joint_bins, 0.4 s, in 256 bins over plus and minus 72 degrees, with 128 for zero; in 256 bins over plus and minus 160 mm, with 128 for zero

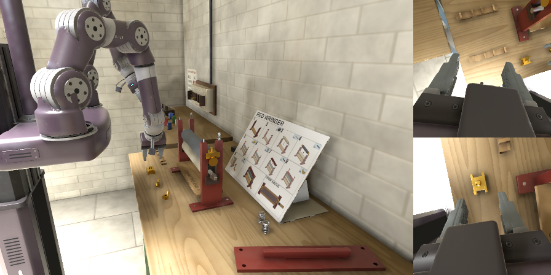R joints -41 29 52 90 -66 -26 20, 297 134 97, -1 51 -86, 100 -1 -2, 52. L joints 59 22 4 129 -119 -38 43, 329 400 275, 49 -23 -84, -43 -91 0, 72. Torso joints 798. Base. Camera 184 -898 499, 31 90 -30, 95 -32 -1

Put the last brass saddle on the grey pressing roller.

124 136 131 118 134 129 124 142 128 128 128 128 128 128 128 194 128 128 128 128
